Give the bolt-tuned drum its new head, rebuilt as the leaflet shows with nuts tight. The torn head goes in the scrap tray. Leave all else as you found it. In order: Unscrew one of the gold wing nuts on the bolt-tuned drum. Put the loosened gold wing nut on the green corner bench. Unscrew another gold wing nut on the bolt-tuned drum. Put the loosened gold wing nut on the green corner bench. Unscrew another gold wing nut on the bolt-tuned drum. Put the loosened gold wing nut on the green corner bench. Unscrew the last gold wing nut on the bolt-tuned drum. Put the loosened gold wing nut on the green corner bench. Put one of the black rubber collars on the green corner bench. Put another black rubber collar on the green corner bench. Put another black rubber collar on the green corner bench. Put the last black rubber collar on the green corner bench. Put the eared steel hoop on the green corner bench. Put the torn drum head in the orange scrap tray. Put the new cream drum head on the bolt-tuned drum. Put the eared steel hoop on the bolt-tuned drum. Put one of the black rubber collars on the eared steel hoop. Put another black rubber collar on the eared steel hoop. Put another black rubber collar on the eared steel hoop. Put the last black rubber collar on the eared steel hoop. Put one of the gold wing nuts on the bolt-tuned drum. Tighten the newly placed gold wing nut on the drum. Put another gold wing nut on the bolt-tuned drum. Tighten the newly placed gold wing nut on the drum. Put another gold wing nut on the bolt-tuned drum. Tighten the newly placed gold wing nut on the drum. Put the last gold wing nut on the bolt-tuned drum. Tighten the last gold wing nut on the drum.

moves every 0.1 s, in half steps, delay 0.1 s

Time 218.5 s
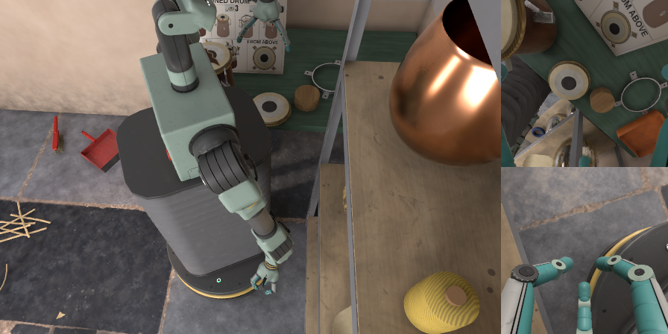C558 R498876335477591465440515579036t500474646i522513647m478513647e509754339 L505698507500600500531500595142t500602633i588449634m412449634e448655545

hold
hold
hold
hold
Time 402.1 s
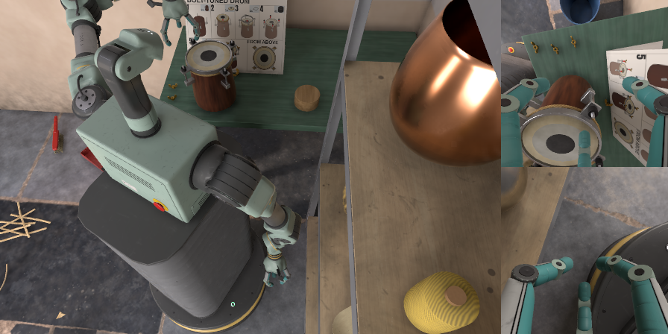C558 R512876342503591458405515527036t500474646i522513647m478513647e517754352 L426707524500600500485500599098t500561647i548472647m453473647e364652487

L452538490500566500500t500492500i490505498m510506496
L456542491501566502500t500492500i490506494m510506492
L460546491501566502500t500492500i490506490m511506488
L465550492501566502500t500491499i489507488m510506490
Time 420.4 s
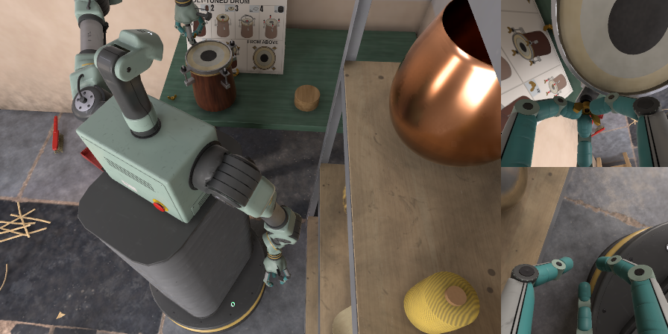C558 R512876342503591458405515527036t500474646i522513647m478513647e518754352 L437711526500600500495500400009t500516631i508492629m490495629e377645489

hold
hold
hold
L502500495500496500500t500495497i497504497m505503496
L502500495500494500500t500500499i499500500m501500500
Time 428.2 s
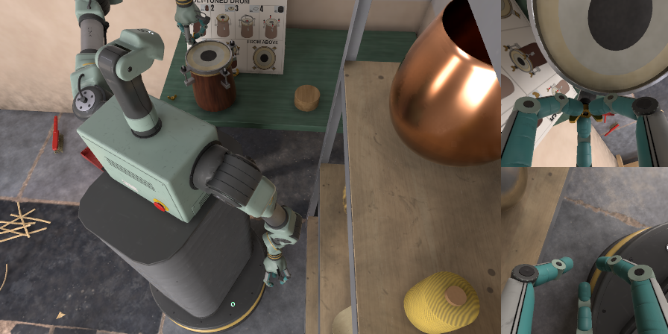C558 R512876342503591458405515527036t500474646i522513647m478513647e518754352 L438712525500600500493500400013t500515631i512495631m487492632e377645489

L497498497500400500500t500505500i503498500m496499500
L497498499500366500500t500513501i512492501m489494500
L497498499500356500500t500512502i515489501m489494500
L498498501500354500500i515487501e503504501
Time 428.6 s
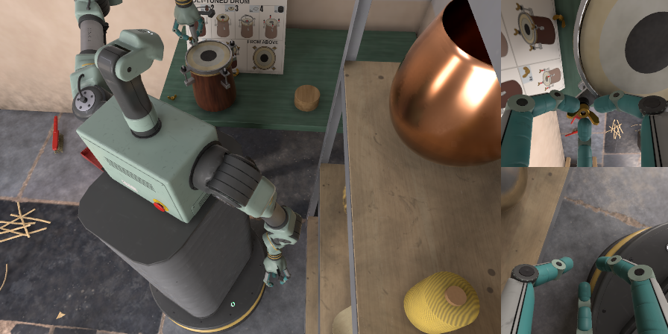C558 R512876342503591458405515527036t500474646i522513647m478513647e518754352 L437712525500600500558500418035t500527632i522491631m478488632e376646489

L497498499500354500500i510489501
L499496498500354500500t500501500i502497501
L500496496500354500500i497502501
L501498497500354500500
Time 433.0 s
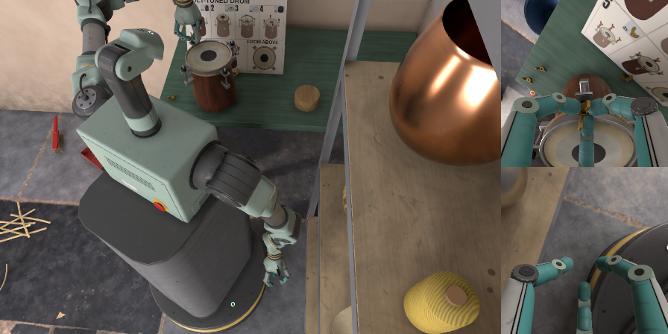C558 R512876342503591458405515527036t500474646i522513647m478513647e517754352 L438712525500600500563501578010t500513631i512493632m489497632e376650490

L497496497502644499500i494505495m505497498
L497496497500642500500i493505495
L497496499500642500500t500497498i492506494m506498498
L497496499500642500500t500496498m507498498
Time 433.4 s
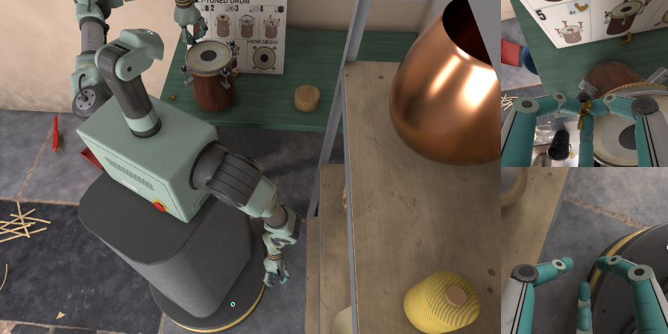C558 R512876342503591458405515527036t500474646i522513647m478513647e517754352 L437712525500600500600500503010t500514631i513494632m489497632e376648490

L497496499500644500500i491506493m507498497
L497496499500644500500
L498496501500644500500i492506494
L498496501500642500500t500497498m506498498
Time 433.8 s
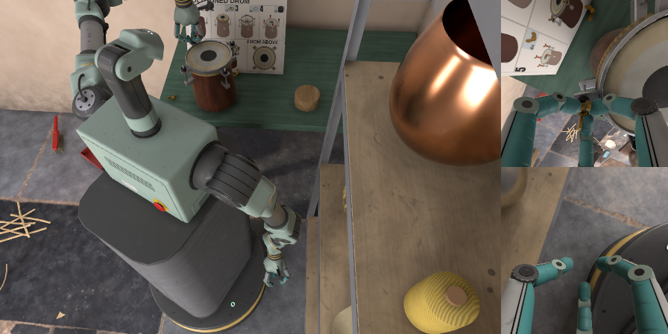C558 R512876342503591458405515527036t500474646i522513647m478513647e517754352 L437712525500600500567500426010t500513631i513494632m489496632e376646489

L500496500500642500500m505497498
L500496500500634500500
L500496500500596500500i493505495m505497499
hold
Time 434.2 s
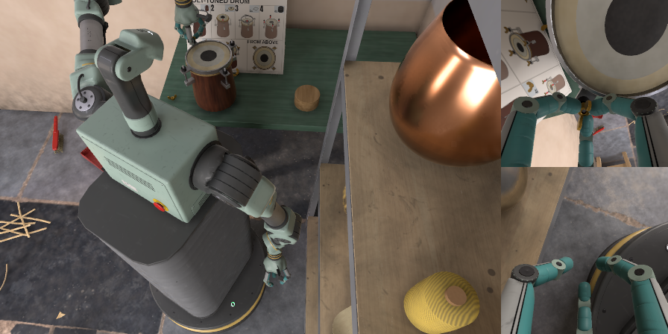C558 R512876342503591458405515527036t500474646i522513647m478513647e517754352 L437712525500600500495500400010t500513631i513494632m489496632e377645489

hold
hold
hold
L501498497500498500500t500499499i496503497m502499499
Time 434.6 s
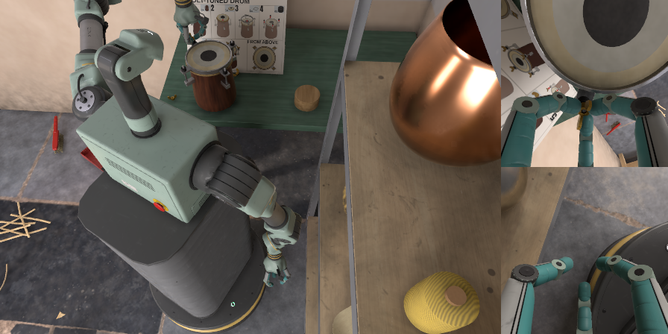C558 R512876342503591458405515527036t500474646i522513647m478513647e517754352 L437712525500600500489500401010t500513631i513494633m489496632e377644489

L501498497500496500500t500499500i499500500m501500500
L502498495500492500500t500501500i501499500m499499500
L502496495500484500500t500503500i503499500m498498500
L502498495500446500500t500504500i504499500m496497500
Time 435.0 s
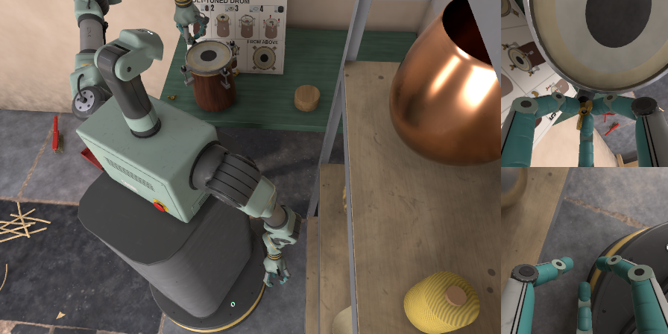C558 R512876342503591458405515527036t500474646i522513647m478513647e517754352 L437712525500600500493500400014t500515632i514493633m487496632e377645489

L501498497500404500500t500508500i507496500m492494500
L499498498500370500500t500515502i511493500m486490500
L501496497500360500500t500516502m489492500
L501496497500358500500t500513502
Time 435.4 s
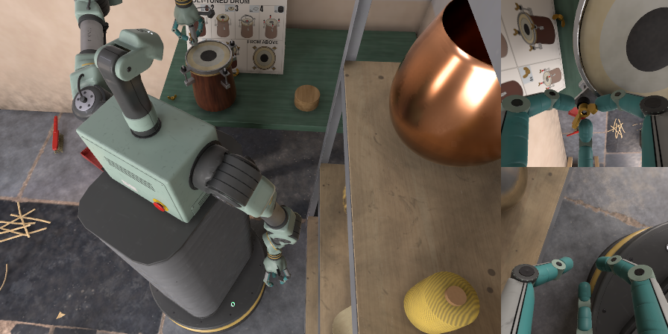C558 R512876342503591458405515527036t500474646i522513647m478513647e517754352 L437712525500600500556500417040t500529633i524487633m476487632e377646489

L499498496500358500500t500503500i502498500e503504501
L499496496500358500500t500497499m500499501
L499496496500358500500
L501496497500358500500
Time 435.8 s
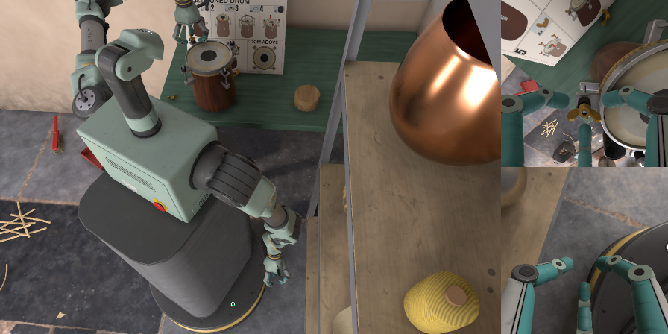C558 R512876342503591458405515527036t500474646i522513647m478513647e518754352 L437712525500600500599500487045t500531633i526485633m474485633e376647490

L499498498500358500500
L499498498500358500500
L499498496501358502500
L500498496501358502500
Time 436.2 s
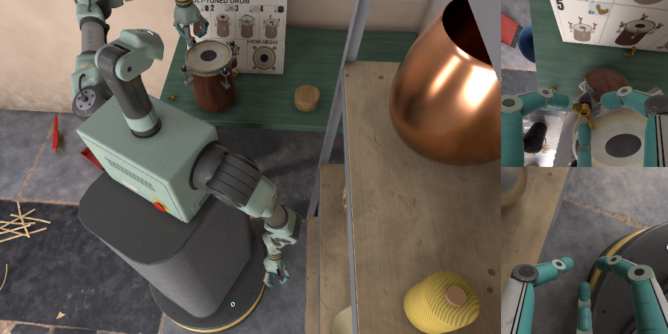C558 R512876342503591458405515527036t500474646i522513647m478513647e518754352 L437712525500600499574500567044t500530633i526485633m474485633e376649490

L501496497501358502500
L501498497500358500500
L499496498502358499500
L499498496500358500500
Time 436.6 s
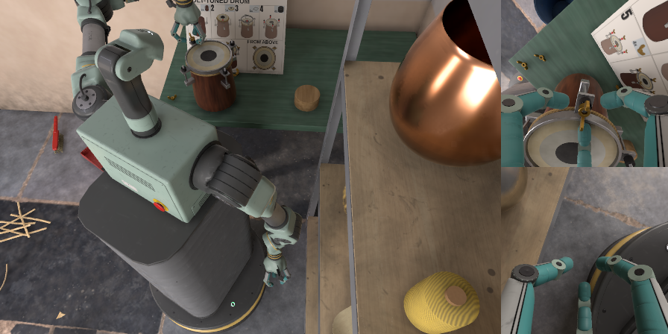C558 R512876342503591458405515527036t500474646i522513647m478513647e518754352 L437712525500600500498500600044t500530633i526485633m474485633e376652491

L499496496500358500500
L499498498500358500500
L499498498500366500500
L501498497500406500500
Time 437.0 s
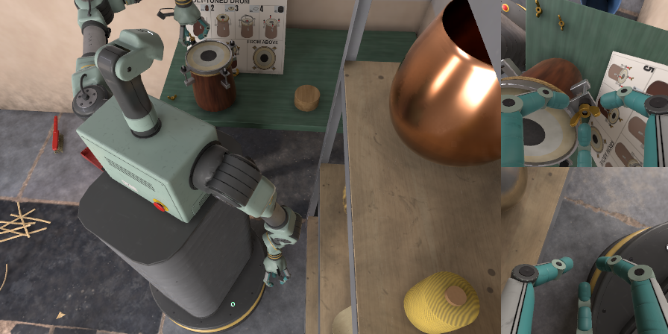C558 R512876342503591458405515527036t500474646i522513647m478513647e518754352 L437712525500600500424500565044t500530633i526485633m474485633e375655491

L501496497500452500500
hold
hold
L499496496500500500500
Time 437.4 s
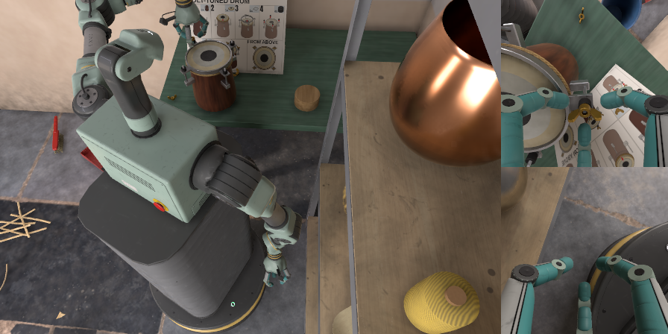C558 R512876342503591458405515527036t500474646i522513647m478513647e518754352 L437712525500600500412500547044t500530633i526485633m474485633e375655491

Lt500498500i496502500m504502500
L499496496500496500500t500490500i489506500m511506500
L500496496500490500500t500489500
L500498496500488500500t500488500i489506500m511507500
L500498496500496500500t500491500i495503499m505503499
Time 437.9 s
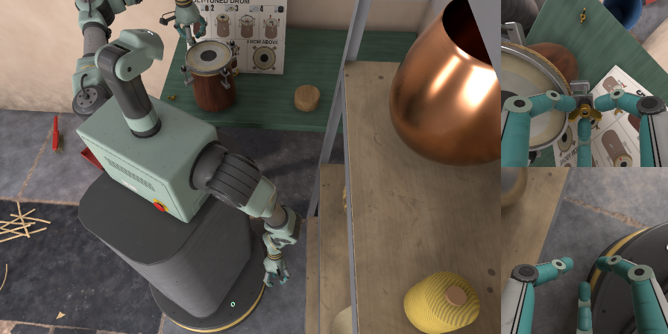C558 R512876342503591458405515527036t500474646i522513647m478513647e518754352 L437712525500600499410500543021t500519633i516491633m484491633e375655491

L499498496500540500500t500499500i499501499m501501499
L497496499500590500500t500501498i495503497m505503497
L497496499500628500500t500499496i492505494m509505494
L500496500502640499500t500496497i491505496m510505495
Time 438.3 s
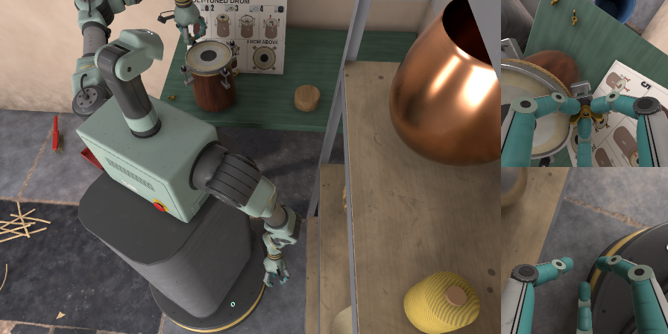C558 R512876342503591458405515527036t500474646i522513647m478513647e518754352 L437712524500600499434501575013t500517632i510494631m487493632e375654491

L500496500502644499500t500495497i493504496m510506494
L498496501502644499500t500495497i492504495m510506493
L498496501500644500500t500494497i490504494m512507492
L501496502500644500500t500493496i489505492m513507490
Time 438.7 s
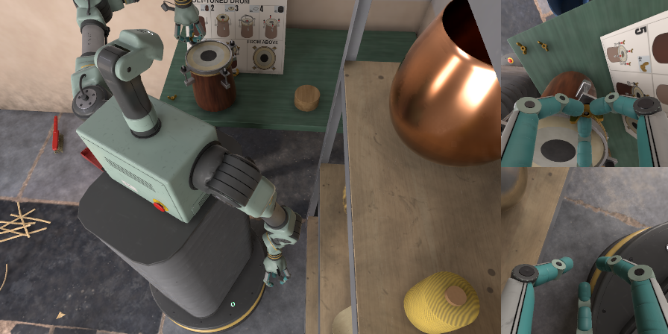C558 R512876342503591458405515527036t500474646i522513647m478513647e518754352 L437712525500600500514500599011t500516631i510496631m488493632e375651490

L501496502500644500500t500493495i488505491m515508489
L503496501502646499500m514508489
L503496501502644499500t500494496i489505492m514508490
L504496499502644499500i490505493m513507490
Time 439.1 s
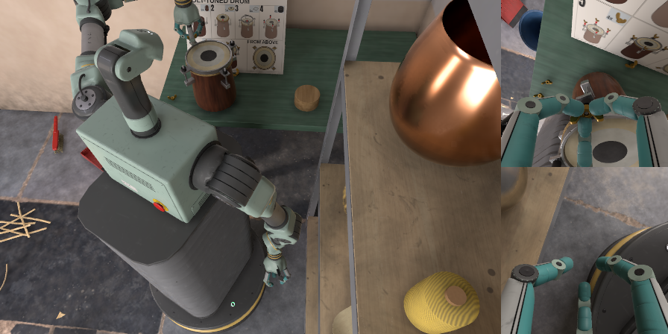C558 R512876342503591458405515527036t500474646i522513647m478513647e518754352 L437712525500600500585500553010t500515631i509496631m488493632e376649490

L504496499500644500500i490504493m513507491
L504496499500646500500t500495496
L503496497500644500500i491504494
L505496496502644499500t500495497m512506492
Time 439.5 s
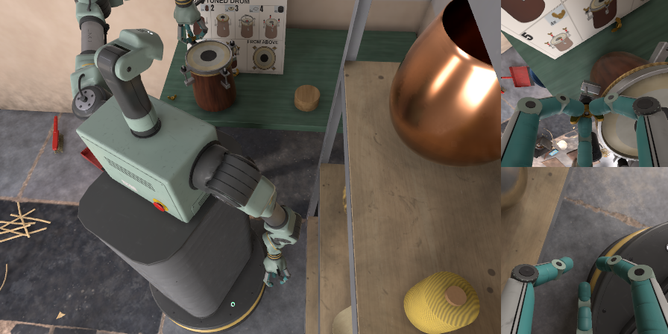C558 R512876342503591458405515527036t500474646i522513647m478513647e518754352 L437712526500600500595500469010t500515631i509496631m488494632e377647490

L504496494502644499500
L502496495500644500500
L502496493500644500500i492503494
L502496493500636500500t500496497
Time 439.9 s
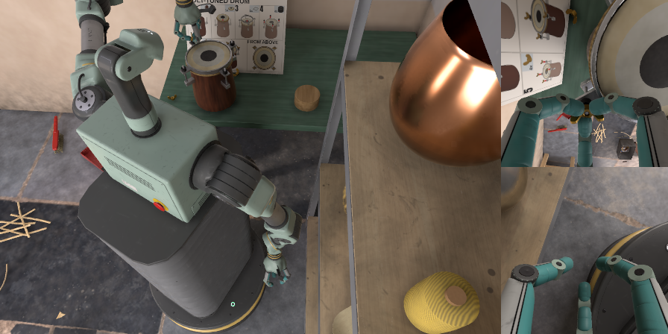C558 R512876342503591458405515527036t500474646i522513647m478513647e518754352 L438712526500600500538500408010t500515631i510496631m488494632e377645489

L500496494500596500500
L500496494500550500500m511506492
hold
hold
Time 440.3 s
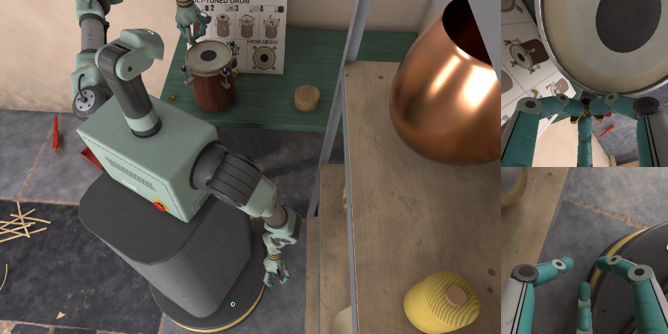C558 R512876342503591458405515527036t500474646i522513647m478513647e518754352 L438712525500600500496500400010t500515631i509496631m488493632e377644489

hold
Lt500498498i496502497m506503496
Lt500499500i499500500m501500500
Lt500502500i501499500m499499500
Lt500503500i502499500m497499500
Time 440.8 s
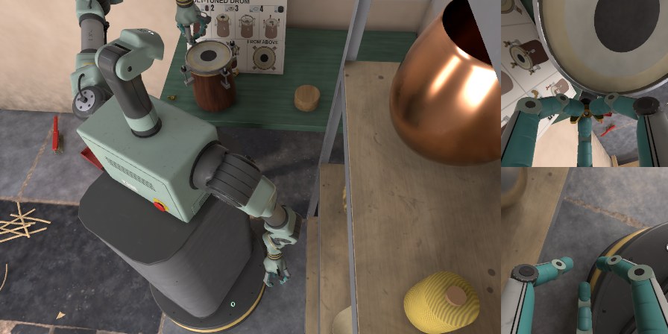C558 R512876342503591458405515527036t500474646i522513647m478513647e518754352 L438712525500600500496500400011t500516631i510496631m487493633e377644489

L497496497t500505500i503498500m497499500
Lt500509500i510494500m492496499
Lt500516501i515491500m488493499
Lt500511501i512492501m490494500
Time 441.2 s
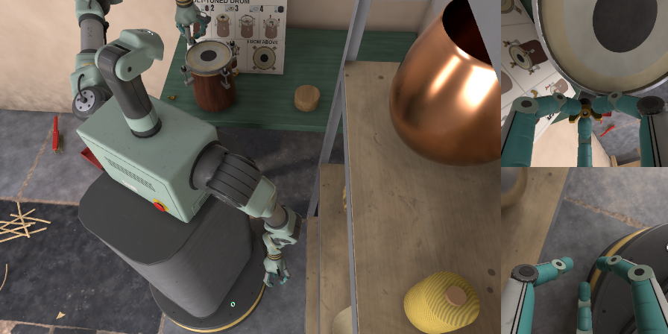C558 R512876342503591458405515527036t500474646i522513647m478513647e518754352 L438712525500600500496500400025t500523631i516492631m482490633e377644489

Lt500504501
hold
hold
L501496497
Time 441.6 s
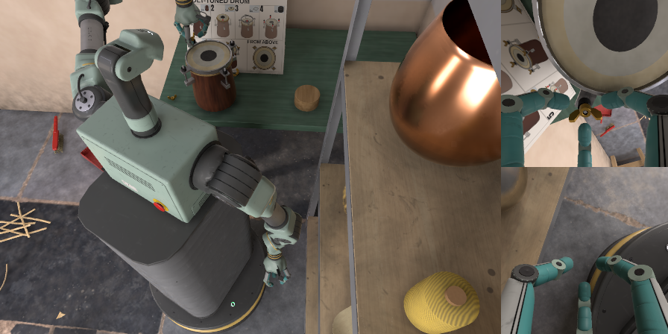C558 R512876342503591458405515527036t500474646i522513647m478513647e518754352 L438712525500600500496500400044t500530633i525486632m474485633e377644489

hold
L501494497
L499482498
L499458496
L479446482500480500500
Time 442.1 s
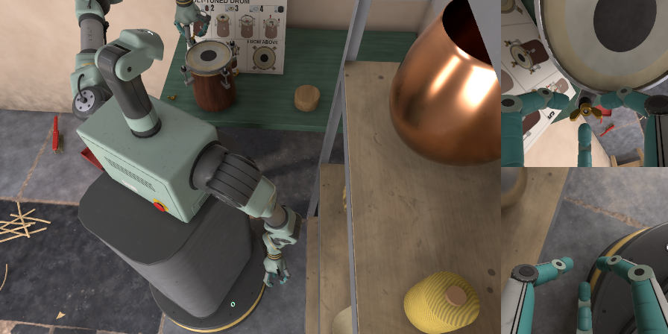C558 R512876342503591458405515527036t500474646i522513647m478513647e518754352 L438709525500600500497500400043t500530633i525485632m474485633e377643489

L444452459500444500500
L410474435500408500500
L391494423500390500500
L393522424500386500500
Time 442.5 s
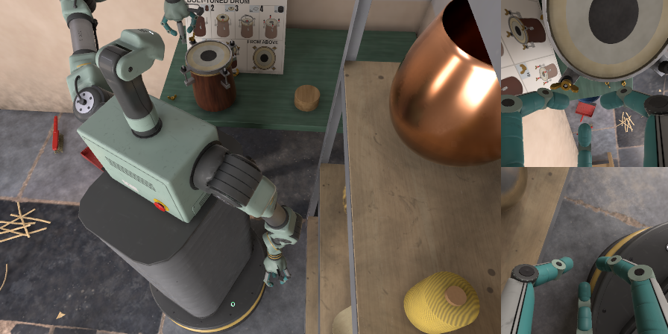C558 R512876342503591458405515527036t500474646i522513647m478513647e518754352 L425704516500600500539500408044t500530633i526485632m474485633e362642484

L405554433500384500500
L427588446498384501500e423560477
L447612460498384501500e448562485
L467626474498384501500
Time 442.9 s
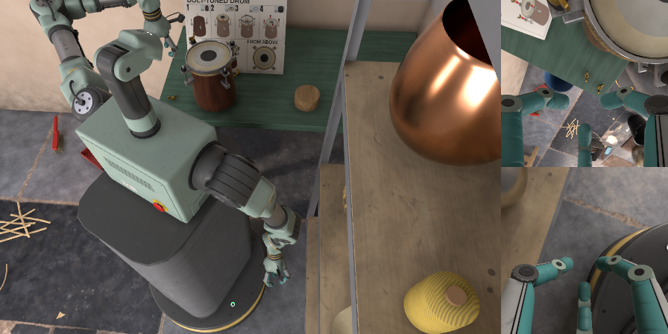C558 R512876342503591458405515527036t500474646i522513647m478513647e517754352 L411717507500600500589500455044t500530633i526485632m474485633e346651479

L480634482500384500500
L490634489500384500500
L495634493502386499500
L496626495502392499500
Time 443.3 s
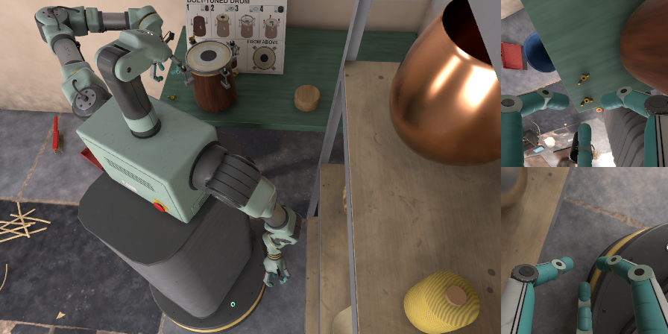C558 R512876342503591458405515527036t500474646i522513647m478513647e518754352 L408741505500600500597500522044t500530633i526485632m474485633e345663480

L499614496502402499500
L500594496500420500500
L501572497500444500500
L501546497500466500500
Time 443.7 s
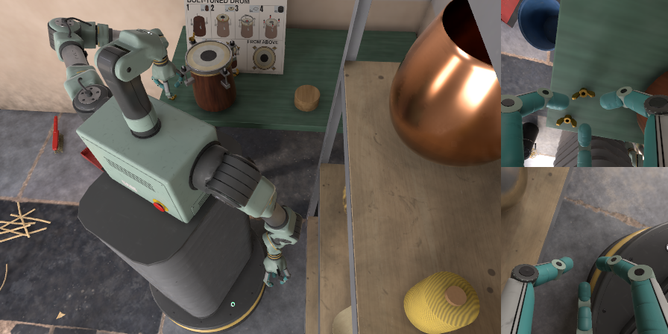C558 R512876342503591458405515527036t500474646i522513647m478513647e518754352 L408759504499600499574501567044t500530633i526485632m474485633e348672482

L499522498
hold
L501496497502500499500
hold
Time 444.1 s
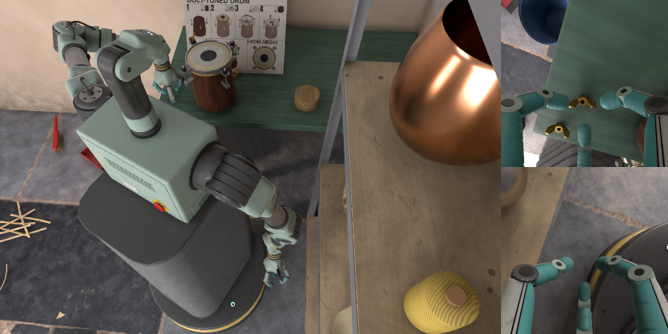C558 R512876342503591458405515527036t500474646i522513647m478513647e518754352 L408763504499600500569501572044t500530633i526485632m474485633e348674482

hold
L498510494t500490500i493504501m508504500
L495522491t500487500i490506501m511506500
L495534491t500488500i490506500m511506500
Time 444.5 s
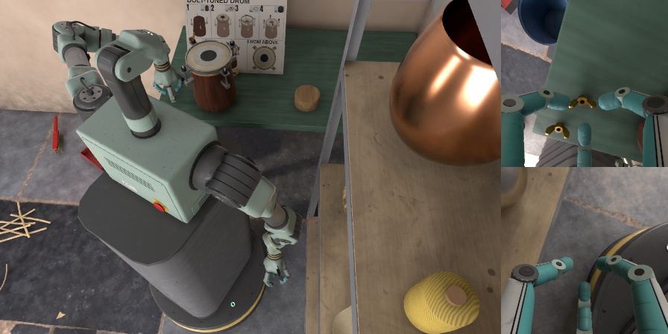C558 R512876342503591458405515527036t500474646i522513647m478513647e518754352 L408764504500600500569500572031t500522633i521488633m479488633e348675482

L496532495t500491500m509505500
L499522498t500502499i497501498m503501498
Lt500502500i497501500m503502500
Lt500502500i499500500m501501499
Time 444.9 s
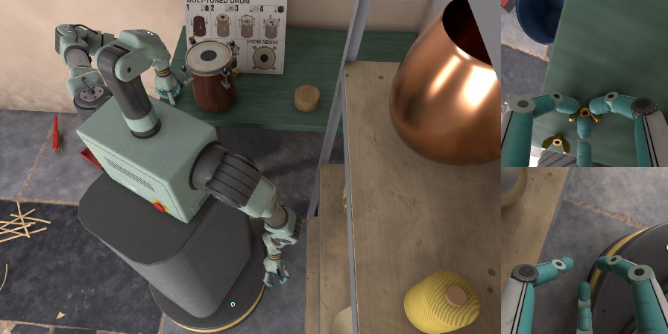C558 R512876342503591458405515527036t500474646i522513647m478513647e518754352 L407769504500600500569500572018t500518632i515491632m486492632e349677482

Lt500498499i497502498m504502498
Lt500495497i495503496m506504496
L501496497
L501490497t500496498i495502498m506503497
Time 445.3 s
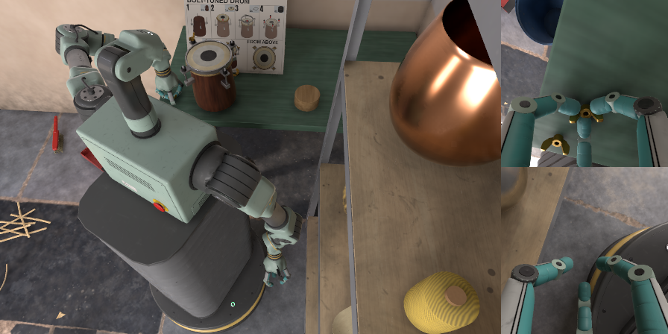C558 R512876342503591458405515527036t500474646i522513647m478513647e518754352 L407769504500600500569500572012t500516631i512494630m488493631e349677482

L501482497
L499474498
L499470498m505504497e496480500
L499476498i497501498
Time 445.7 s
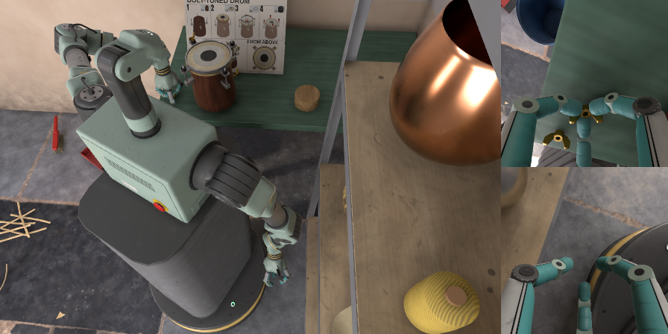C558 R512876342503591458405515527036t500474646i522513647m478513647e518754352 L407766503500600500569500572011t500515631i511494630m489493632e348675482

hold
hold
hold
L501472497500484500500t500496498i496501497m507504495
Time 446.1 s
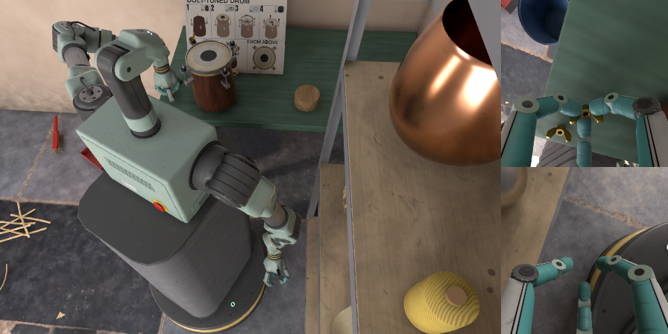C558 R512876342503591458405515527036t500474646i522513647m478513647e518754352 L407765503500600500569500572011t500515631i511495630m488493632e348674482

L501442497500466500500t500494496i492503495m510506492
L501404497500444500500
L501382497500430500500t500494497
L501366497500420500500
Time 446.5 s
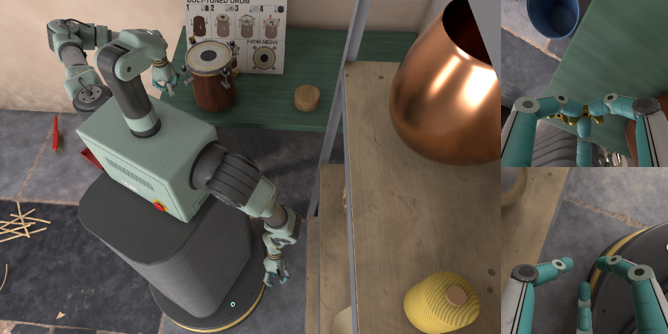C558 R512876342503591458405515527036t500474646i522513647m478513647e518754352 L407752503500600500547500588010t500514630i510495630m489493631e345670480

L503362497500416500500m510507493
L512362493500416500500
L524364489498416501500
L541368485498416501500e531446514
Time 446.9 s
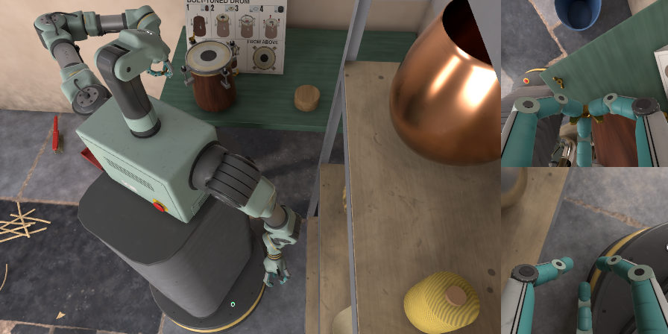C558 R512876342503591458405515527036t500474646i522513647m478513647e518754352 L409728503500600500498500600010t500514631i510495630m489493632e343663479

L558378479498416501500e549444523
L579394471501416502500e567450531
L597414462500414500500
L613440459500414500500
